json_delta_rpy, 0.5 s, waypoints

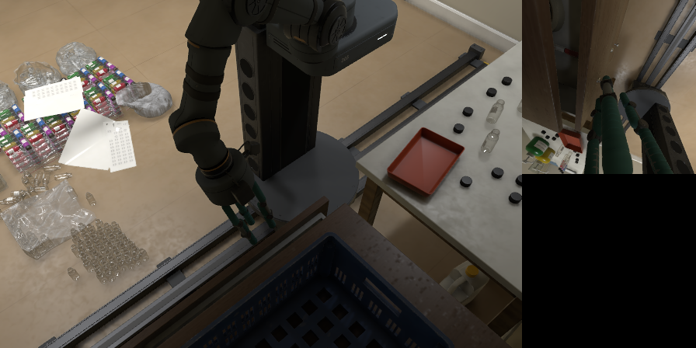R 310 -420 706, 29 19 -94, -47 -82 -32, 46. Camera 726 -716 1551, -49 37 -79, 63 78 -3

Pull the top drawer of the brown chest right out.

{"arm": {"position": {"x": 17.1, "y": 10.7, "z": -46.5}}}
